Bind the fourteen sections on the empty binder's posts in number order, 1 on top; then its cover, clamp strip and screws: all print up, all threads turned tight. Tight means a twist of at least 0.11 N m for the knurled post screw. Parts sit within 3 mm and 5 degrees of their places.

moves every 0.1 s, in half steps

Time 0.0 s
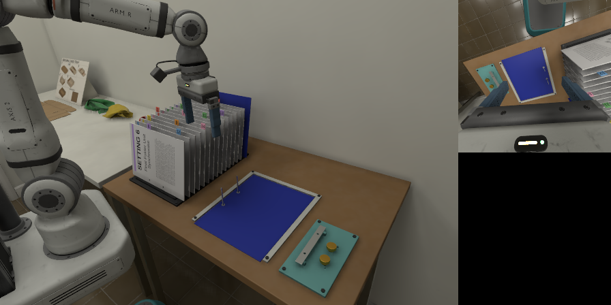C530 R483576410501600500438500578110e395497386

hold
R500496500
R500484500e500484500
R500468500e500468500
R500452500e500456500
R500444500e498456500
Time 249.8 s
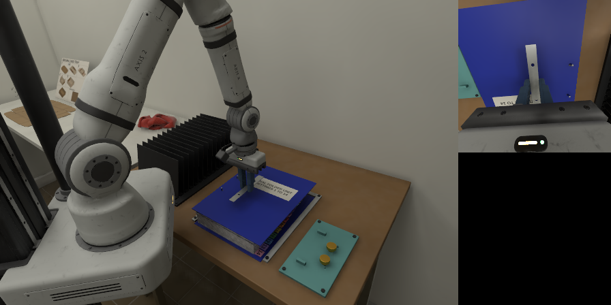C530 R507634424500600500423500563017e482489403

R448498557
R462500540
R481500521
hold
hold
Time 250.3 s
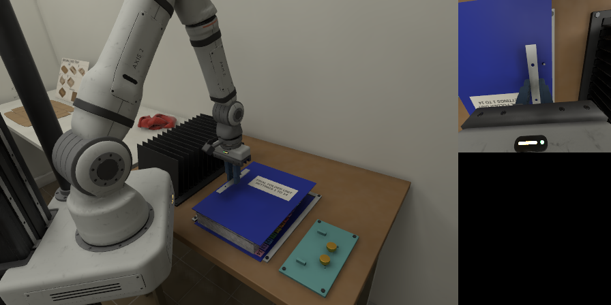C530 R499634434500600500423500563017e477489409

hold
hold
R492502511
R483504521
R480510525
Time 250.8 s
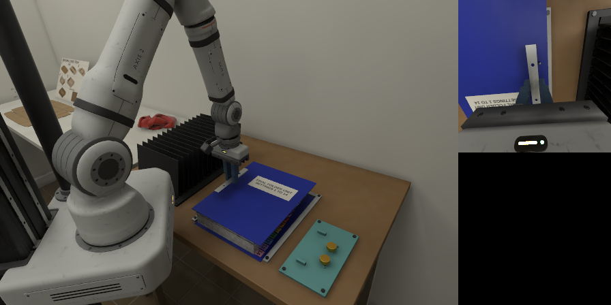C530 R497635436500600500423500563017e476489410

R483512521
R492516511
R497516505
R498516500
R500516498
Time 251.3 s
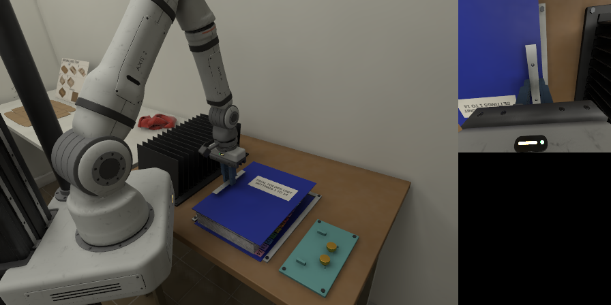C530 R495639438500600501423499563017e476492414

hold
R500504500
hold
hold
R500500500498500500518
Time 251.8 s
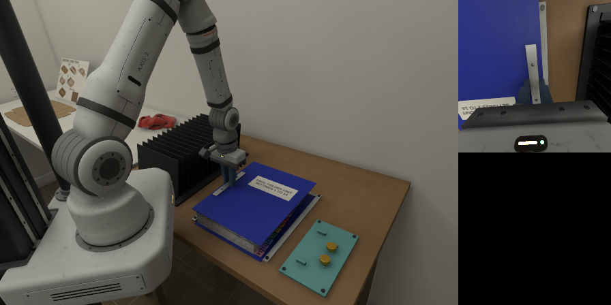C530 R495640438500600501423500563017e477493415

hold
hold
hold
hold
hold
R502488498
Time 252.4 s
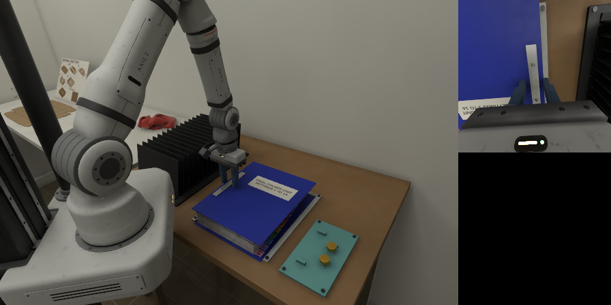C530 R495640438500600500423500563035e477493416

R502466498
R517456479500494500500
R539466451500486500500
R561484426500474500500
R570494416500460500500
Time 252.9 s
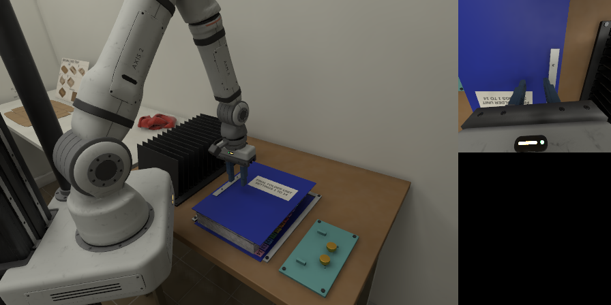C530 R504633428500600500415500553035e478488406

R572498414500452500500
R571500412500450500500
R573502412500450500500
R573500412500448500500
R573500412500448500500
